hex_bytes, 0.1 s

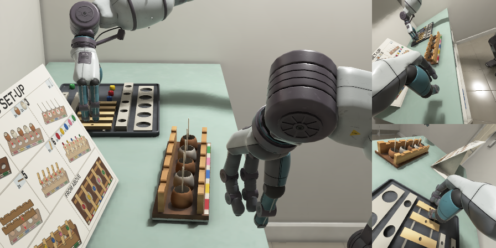R -244 500 1288, 0 100 0, 4 0 -100, 25, tips 21 35 153, 34 81 154, 9 80 154. L 110 417 678, 0 100 0, 40 0 -91, 20, tips 21 -38 153, 30 -78 155, 6 -78 154. Base. Camera 559, 1 38 92, 100 -2 0

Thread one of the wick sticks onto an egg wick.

7FF801858800800800CA5800800800800800800800800800800800800800800800D48800800800800800800800800800800800800
